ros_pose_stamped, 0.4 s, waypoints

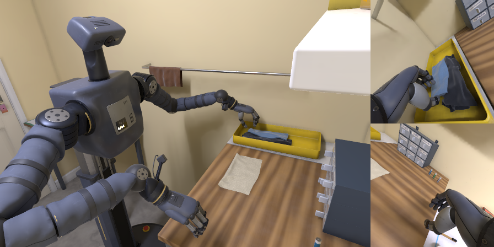R 462 -178 216, 13 16 -98, 99 4 13, 34, tips 15 23 124, 21 71 125, 4 71 125, -12 72 121, -28 74 109. L 516 511 210, 27 8 -96, -94 -18 -28, 31, tips 15 -24 124, 21 -70 125, 4 -70 125, -12 -70 121, -27 -72 109. Base. Camera 670 -590 768, -40 81 -44, 91 41 -8
right_pose: {position: {x: 0.4623, y: -0.1782, z: 0.2158}, orientation: {x: -0.685, y: -0.721, z: -0.103, w: 0.011}}
right_gripper: {position: 0.0336}
right_thumb: {thumb_x: 0.0153, thumb_y: 0.0227, thumb_z: 0.1243}
right_index: {index_x: 0.0214, index_y: 0.0711, index_z: 0.1253}
right_middle: {middle_x: 0.0039, middle_y: 0.0715, middle_z: 0.1254}
right_ring: {ring_x: -0.0123, ring_y: 0.0719, ring_z: 0.1215}
right_little: {little_x: -0.0276, little_y: 0.0737, little_z: 0.1094}
left_pose: {position: {x: 0.5158, y: 0.5115, z: 0.2096}, orientation: {x: -0.765, y: 0.628, z: -0.079, w: 0.116}}
left_gripper: {position: 0.0310}
left_thumb: {thumb_x: 0.0147, thumb_y: -0.0240, thumb_z: 0.1242}
left_index: {index_x: 0.0208, index_y: -0.0697, index_z: 0.1250}
left_middle: {middle_x: 0.0041, middle_y: -0.0703, middle_z: 0.1249}
left_ring: {ring_x: -0.0122, ring_y: -0.0702, ring_z: 0.1213}
left_little: {little_x: -0.0271, little_y: -0.0722, little_z: 0.1092}
base: {forward: 0.0000, left: 0.0000, turn_left: 0.000}

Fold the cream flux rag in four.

right_pose: {position: {x: 0.4626, y: -0.1784, z: 0.2156}, orientation: {x: -0.685, y: -0.721, z: -0.104, w: 0.012}}
right_gripper: {position: 0.0338}
right_thumb: {thumb_x: 0.0150, thumb_y: 0.0227, thumb_z: 0.1243}
right_index: {index_x: 0.0213, index_y: 0.0709, index_z: 0.1253}
right_middle: {middle_x: 0.0040, middle_y: 0.0711, middle_z: 0.1253}
right_ring: {ring_x: -0.0122, ring_y: 0.0715, ring_z: 0.1214}
right_little: {little_x: -0.0278, little_y: 0.0736, little_z: 0.1094}
left_pose: {position: {x: 0.5374, y: 0.4572, z: 0.2333}, orientation: {x: -0.754, y: 0.641, z: -0.082, w: 0.115}}
left_gripper: {position: 0.0356}
left_thumb: {thumb_x: 0.0148, thumb_y: -0.0224, thumb_z: 0.1242}
left_index: {index_x: 0.0208, index_y: -0.0719, index_z: 0.1250}
left_middle: {middle_x: 0.0041, middle_y: -0.0725, middle_z: 0.1249}
left_ring: {ring_x: -0.0122, ring_y: -0.0725, ring_z: 0.1213}
left_little: {little_x: -0.0270, little_y: -0.0747, little_z: 0.1092}
